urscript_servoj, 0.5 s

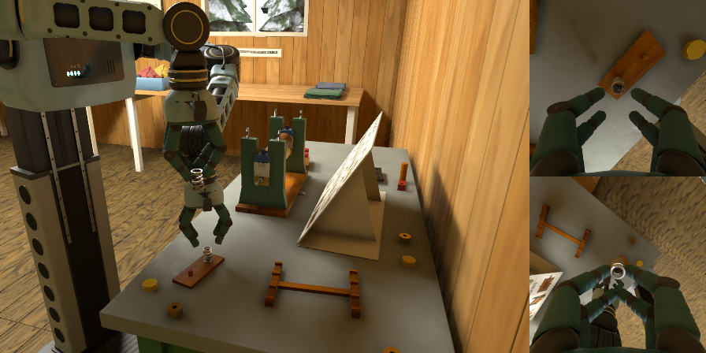R joints 100 27 -102 77 -79 85 -4, 548 -128 270, 0 0 -100, -62 -79 0, 14, tips 18 -15 130, 19 15 131, -19 6 128, -19 -7 128. L joints 78 5 -109 70 -95 67 -67, 468 -17 63, 0 0 -100, -71 -71 0, 33, tips 18 25 131, 19 -25 131, -19 -25 131, -19 24 131. Torso joints 761. Base. Camera 954 -569 481, -48 80 -36, 85 52 1
servoj([1.7511, 0.4723, -1.7766, 1.3380, -1.3844, 1.4846, -0.0662]) # right
rq_move(222) # right
set_thumb([0.018, -0.015, 0.130]) # right
set_index([0.019, 0.015, 0.131]) # right
set_middle([-0.019, 0.006, 0.128]) # right
set_ring([-0.019, -0.007, 0.128]) # right
servoj([1.3555, 0.0805, -1.8994, 1.2181, -1.6665, 1.1777, -1.1659]) # left
rq_move(179) # left
set_thumb([0.018, 0.025, 0.131]) # left
set_index([0.019, -0.025, 0.131]) # left
set_middle([-0.019, -0.025, 0.131]) # left
set_ring([-0.019, 0.024, 0.131]) # left
set_torso([0.761])
set_base([0.000, 0.000, 0.0000])

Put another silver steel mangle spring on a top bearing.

rq_move(255) # right
set_thumb([0.018, -0.007, 0.127]) # right
set_index([0.019, 0.001, 0.125]) # right
set_middle([-0.019, 0.003, 0.126]) # right
set_ring([-0.019, -0.004, 0.125]) # right
servoj([1.3162, 0.0714, -1.9094, 1.1751, -1.6724, 1.1461, -1.1915]) # left
rq_move(178) # left
set_ring([-0.019, 0.025, 0.131]) # left
set_base([0.000, 0.000, 0.0001])
